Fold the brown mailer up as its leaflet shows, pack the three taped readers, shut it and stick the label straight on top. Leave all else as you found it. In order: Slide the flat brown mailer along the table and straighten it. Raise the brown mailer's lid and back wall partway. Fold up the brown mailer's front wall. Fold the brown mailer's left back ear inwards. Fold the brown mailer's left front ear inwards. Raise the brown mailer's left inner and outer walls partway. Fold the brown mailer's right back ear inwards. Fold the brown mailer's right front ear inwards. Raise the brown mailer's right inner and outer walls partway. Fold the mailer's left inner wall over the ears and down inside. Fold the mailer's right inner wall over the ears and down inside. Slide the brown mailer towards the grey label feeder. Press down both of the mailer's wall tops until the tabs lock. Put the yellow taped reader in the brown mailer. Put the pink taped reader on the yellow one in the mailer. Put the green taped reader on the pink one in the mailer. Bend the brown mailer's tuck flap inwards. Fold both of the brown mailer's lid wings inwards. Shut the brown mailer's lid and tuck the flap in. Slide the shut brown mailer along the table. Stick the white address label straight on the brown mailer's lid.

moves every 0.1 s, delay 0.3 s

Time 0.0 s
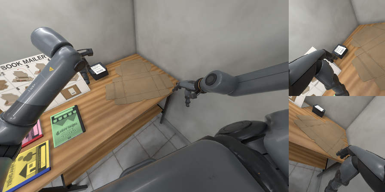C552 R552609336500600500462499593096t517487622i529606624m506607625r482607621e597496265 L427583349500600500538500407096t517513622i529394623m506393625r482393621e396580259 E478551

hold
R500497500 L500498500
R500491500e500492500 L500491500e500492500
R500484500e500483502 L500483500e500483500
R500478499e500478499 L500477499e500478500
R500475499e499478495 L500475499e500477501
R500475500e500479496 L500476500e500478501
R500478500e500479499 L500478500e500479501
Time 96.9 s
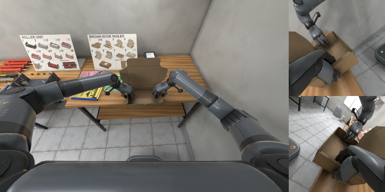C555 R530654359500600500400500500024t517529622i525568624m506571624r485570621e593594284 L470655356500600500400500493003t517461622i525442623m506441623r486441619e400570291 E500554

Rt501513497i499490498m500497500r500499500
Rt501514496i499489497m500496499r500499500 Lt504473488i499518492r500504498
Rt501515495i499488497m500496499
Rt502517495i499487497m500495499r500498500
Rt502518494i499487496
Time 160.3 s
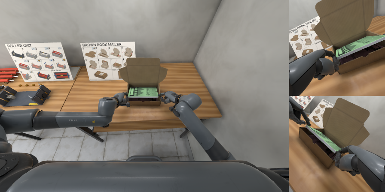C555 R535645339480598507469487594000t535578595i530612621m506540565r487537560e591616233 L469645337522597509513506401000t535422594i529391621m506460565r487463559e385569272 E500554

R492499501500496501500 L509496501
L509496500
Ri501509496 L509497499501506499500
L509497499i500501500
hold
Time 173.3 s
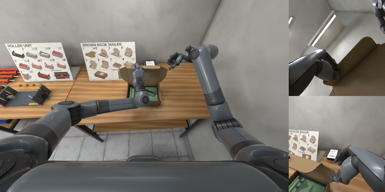C555 R543602385440580499499500600036t517521624i526573625m506573624r485574621e585603280 L489602378475517595499598483000t516461623i524449625m506447624r487447622e424593293 E500554

L500509500495500500500t500502499i500496500m500498499r500498499
L500510499492500500500t500503500i500498500m500498500r500498499
L500511498490500500500t500508500i501490498m500492499r499491499e496500499
L500511498489500500500t501512500i502484496m500485499r499486499
L500511499489499500500t501514500i502480493m500485498r498482500
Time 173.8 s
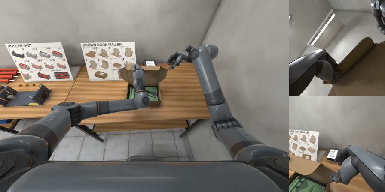C555 R543602385439580499499500600036t517521624i526573625m506573624r485574621e585603280 L490604377475520595500598479002t516463624i524445626m506444624r487444622e424593292 E500554

L500511499490499500500i502482494m500483499r499494499
L500511499491500501500i501488497m500488499r499494499
L500511500491500501500t500502500i500499502
L499510502490500500500i499508504m500499501r500501499
L500510503491500500500i499512503m500503501r500504500
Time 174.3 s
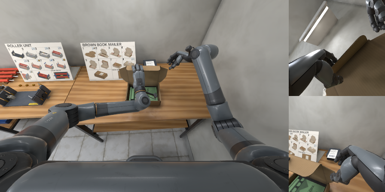C555 R543602385439580499499500600036t517521624i526573625m506573624r485574621e585603280 L490609375475536590500593463039t517478623i527421621m506423623r485426622e421594290 E500554

L499510505494499500500i499514502m500505501r500505500
L499510508i498516501m500506501r500504500
L498511509i498517500m500506501r500502500
L497510507i498519498m500505500
L493504499i498520498m500504500
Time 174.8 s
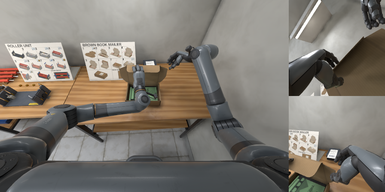C555 R543602385439580499499500600036t517521624i526573625m506573624r485574621e585603280 L490612375475546585500588452045t517480623i527417625m506419624r485425621e420595290 E500554

L487497490497500500500i498519497m500503500
L479489481496501499500i499513497e472491491
L474484476494501497500i499507498e464488487
L472484481491503493500i500502499e463486484
L474487488488505491500i500498500
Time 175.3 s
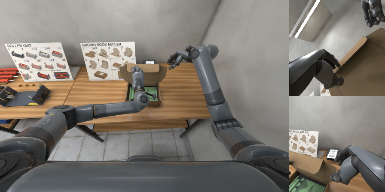C555 R543602385439580499499501600036t517521624i526573625m506573624r485574621e585603280 L487613374475548584500587451034t517480623i525432625m506426625r485427621e418594288 E500554

L477490493486506490500i500495500
L479492495486506489500i501491501
L480491496487506489500i501491501
L480491495487506490500
L480492496487506490500i500497501e475470482
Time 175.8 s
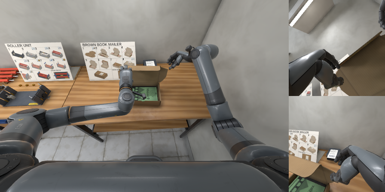C555 R543602385439580499499500600036t517521624i526573625m506573624r485574621e585603280 L475606364489564576507576436032t517480624i525436623m506427625r485427621e399586279 E500554

L481493498487506489500e477468482
L483493502487506489500e481469484
L485495505487506490500e486471488
L487495510487506490500
L489496514487506489500
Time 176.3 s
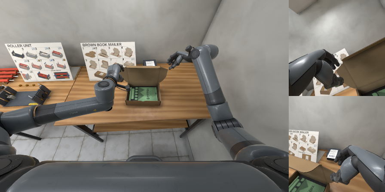C555 R543602385439580499499500600036t517521624i526573625m506573624r485574621e585603280 L465603362513581557512556418036t517480623i526427625m506427625r485427621e384572269 E500554

L490498518487506489500
L491499520487506490500
L492498521487506490500
L492499522487506489500
L492500522486506489500
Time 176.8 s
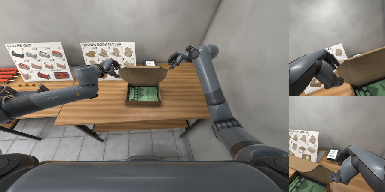C555 R543602385439580499499500600036t517521624i526573625m506573624r485574621e585603280 L459600367536587533511532406036t517480623i526427625m506427625r485427621e380558265 E500554

L493501522487506490500
L494503521489505492500
L496506519492504493500
L498507514495502496500
L500507509e506502509
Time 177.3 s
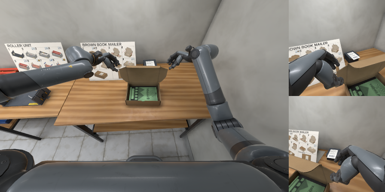C555 R543602385440580499499500600036t517521624i526573625m506573624r485574621e585603280 L456600378556583507503507400036t517480623i526427625m506427625r485427621e383549274 E500554

L500504504499500500500e503498505
Le502501502
L500500500500500500500
L500500500
R498503499t500504500i500498500m500498500r500497500 L502503499t500497500i500504500m500503500r500502500
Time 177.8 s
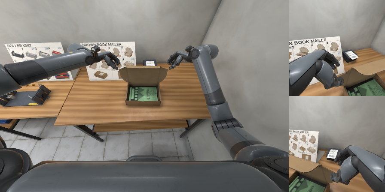C555 R543602385440580499499500600036t517521624i526573625m506573624r485574621e585603280 L455603384561579498499498400036t517480623i526427625m506427625r485427621e387549280 E500554

R489515497502500500500t500506500i500495500m500495500r500495500 L511515498502500500500t500495500i499506500m500505500r500504500
R481526496503500500500r500495500 L520527497504500500500t500495500m500505500r500504500
R484523497502500500500t500505500i500495500m500495500r500495500 L518523497t500496500i499506500m500505500r500504500
R490513499t500504500i500495500m500495500r500495500 L511513498502500500500t500496500i499506500m500505500r500504500
R494507500t500504500i500495500m500495500r500495500 L507507500t500496500i499506500m500505500r500504500
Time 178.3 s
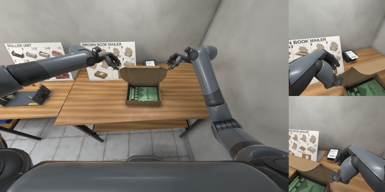C555 R541605385440580500499499600031t517524624i526571625m506571624r485571621e584604279 L457605384561579499499499400031t517477623i526430625m506429625r485429621e387551281 E500554

R495506499t500505500i500495500m500495500r500495500 L506506499t500496500i499506500m500506500r500504500
R497504500t500505500i500495500m500495500r500495500 L503503500t500496500i499506500m500506500r500504500
Rt500505500i500495500m500495500r500495500 Lt500496500i499507500m500506500r500504500
R500500500t500505500i500495500m500495500r500495500 Lt500496500i500501499m500506500r500504500
Rt500505500i500495500m500495500r500494500 Lt500496500m500506500r500504500
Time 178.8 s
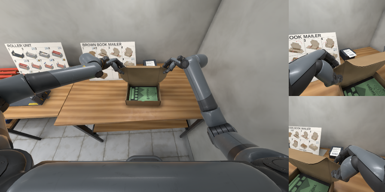C555 R535613384440580501499497600016t517530624i525564625m506563624r486563621e581608276 L463613384561579502499503400017t517471624i525439625m506437625r486435621e389556283 E500554

Rt500505500i500495500m500495500r500494500 Lt500495500m500506499r500504500
Rt500505500i499495500m500495500r501494500 L500500499500499500500t500495500m500502499r500504500
R500500499501504501500t500502500i500497500m500499500r500495500 L500500499500496499500t500495500m500500499r500504500
R500500498501509501500t502516494i499493497m500497498r500497499 L500500498500492499500t500495500i500499500r500504500
R499500496501513500500t504530485i499485493m500493496r500494498 L500500496501487500500t501493498i500503499m500504499r501506500
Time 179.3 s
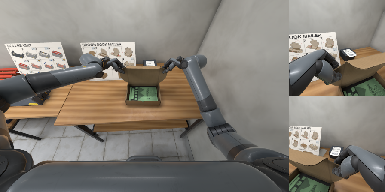C555 R535613384440580501499498600002t517538624i524556625m506556625r487555621e581608276 L463613384561579502499503400005t517465624i525442624m506446625r486441621e389557283 E500554

R499500495501516500500t506539477i498480489m500490494r501493497 L501500496501483500500t503480491i499512496m500509496e497522489
R499500495501518501500r501492496 L501500496502482499500t505468482i498519492m500514493r500505498
R499500495502518501500t506538478i498478489m500488494r501491496 L501499496502482498500t505465480i499518492m500515492r501507497
R499499496502518501500i498479489 L501499496502482498500i499517492m500515492
R499499495501518501500r501492496 L501499496502482499500
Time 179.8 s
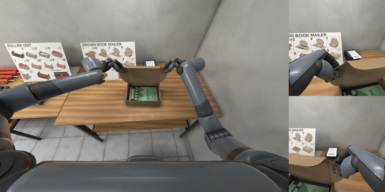C555 R535613383440579514517496598000t517541623i524554624m506554624r487554622e578612271 L463614383560579513518503402000t517460623i524444623m506446625r487447621e388564279 E500554

R499500495501518501500m500489494e487506490 L501499495501482499500
R499500495502518501500e494504492 L501499495502481498500
R498500493503518502500e497504492 L502499494503482498500
R497500492503518502500e498503493 L503499492503482498500
R496500492503518502500e497502495 L504499492504482497500
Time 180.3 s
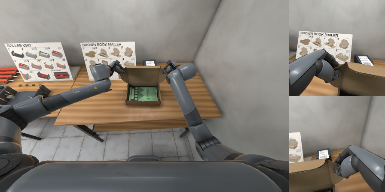C555 R534613381447578535549494587000t516540623i524553624m506554624r487554622e570617264 L464614381553577535549506413000t516459623i524446623m506446625r487447621e390577276 E500554

R495501492504518503500e497502497 L505500492504482497500
R493501492505518503500e497501499 L507499492504482497500
R492500493505516503500e496500501 L509499493505484497500
R494500496503510502500e497500502 L507498495504490498500
Rt508537479r500494497
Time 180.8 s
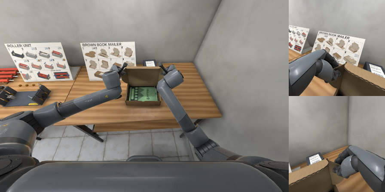C555 R532613378460573555575491566000t516540623i524553624m506554624r487554621e568619261 L465614379540573556575509435000t516460623i524446623m506447625r487447621e397587277 E500554

R498500500501500501500
R498499500
R498499500t505529485i499483492m500492496r500496498 Lt505473487i499513494m500511495r500504498
R496498500t502511497i500494498m500497499r500499500e502498502 L505497499t502490496i500505498m500504498r500501499
R494497499500499501500t500499500i500501500m500501500r500501500e504497504 L507496499500502499500t500501500i500499500m500499500r500499500
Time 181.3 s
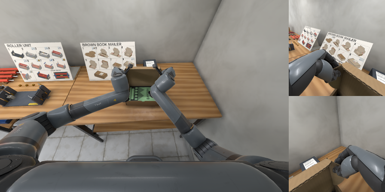C555 R531614377469570564584489553000t516541623i524554624m506553624r487553620e567619261 L467614377531569565585510448000t516459623i524445623m506447624r487448621e403592278 E500554

R492497499500498501500i500501500m500501500e503498504 L509496498i500499500m500499500r500498500
R491497499t500498499i500500499m500502499r500502500 L510495497500503499500t499502500i500499500m500498500r500497500
R491497498500497500500t500497500i500499499m500502500r500503500 L510496497500504500500t500503500i500501499m500499499r500497500
R490497496500496500500t500493500i500502499m500505500r499507500 L511497496501504500500t500507500i500499499m500494499r499493500
R489498495500495500500t500488500i501506498m500511500r499512500 L512498495501505500500t500512501i501493499m500488499r499491500
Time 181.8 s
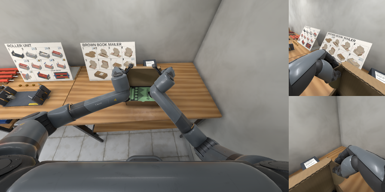C555 R530613377468570564584490553001t517540623i524558626m506556624r487553620e569618262 L468614377532569565585510448001t517460623i525441625m506444625r487447620e403592278 E500554

R489499495500495500500t500484500i501511497m500517499r499511500 L513499494500506500500t500517501i501487498m500486498r499487500
R489499496500494500500t500482501i501515497m500519500r499513501 L512499494500506501500t500518501i502484498m500480499r499484501
R489499496500494499500i501511497m500512500r499512501 L512499495500506501500i501488498m500488500r499485501e498496502
R489499496501494499500i501506498m500504501r499511500 L511499496500506501500i501493499m500493501
R489499496501494499500t500497500i500499500 L511499496500507501500i500500499
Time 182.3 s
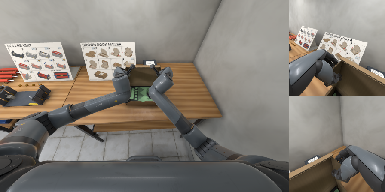C555 R526613375466570563582489557025t517529623i526573625m506567624r486565620e568618262 L471613375535569563582510444026t516472623i526425625m506432624r486437620e403592278 E500554

R489499497500493499500i499494501r500503500 L511500496500507501500i500505500m500501500
R491498497500493499500i499491501 L510499496500507501500i499509501m500502500
R500495495500493500500i499487501 L500496495500508501500i499513502m500503500
R510492494500491500500i498483501 L490492494500510501500i498516502
R516490494500486498500i498483501 L484491493499514502500i498516501m500502500
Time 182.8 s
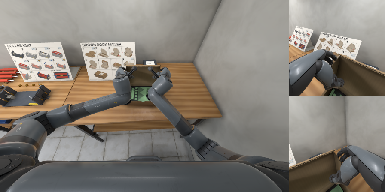C555 R522613373462571560576488563052t517516624i528591623m506578625r485578621e569618261 L475613373539570560577511437056t516484624i528406622m506418625r485422621e402591279 E500554

R517490494499482497500i499486500e535492494 L483491494499518502500i499513500e469472483
R516492495499481498500i499490500e536489496 L486492496499519503500e471469484
R513493497499482498500e533487498 L488495497498519503500i499506500
R512494498498482498500i500497500 L488496497498519503500i500503500
R511495498498482498500i500501500 L489496498498518502500i500501500
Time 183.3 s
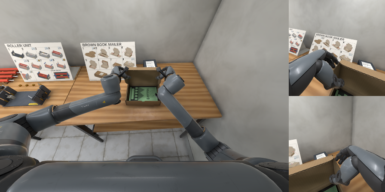C555 R528610370453572550563487577045t517516624i526577624m506578625r485578621e580617258 L470610371548571551563512424047t516485624i527420624m506421625r485422621e392583272 E500554

R510496499498482497500i500505501 L490496499498518502500i500497500
R510496500498482497500i501506501 L490497501498518502500i500496500
R510497503498482498500 L491497503498518503500i500497500
R509498504498482498500i500503500 L491498504498518503500
R509498506498483498500 L492498506498518502500
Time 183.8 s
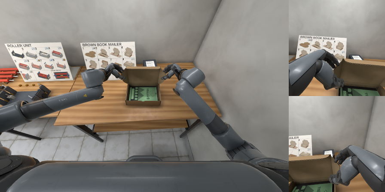C555 R534607369442576530533488594043t517515624i526573624m506578625r485578621e597608258 L464608369559575530533511406044t516484624i526425624m506422625r485422621e382567267 E500554

R508498507498483498500 L493499507498517502500
R506499507498486499500e508486509 L494499507499514502500e509460517
R504499506499490499500e506485511 L495500506499510502500
R503500504499491499500 L493500507499508503500
R504499505499491499500 L495500505499509503500
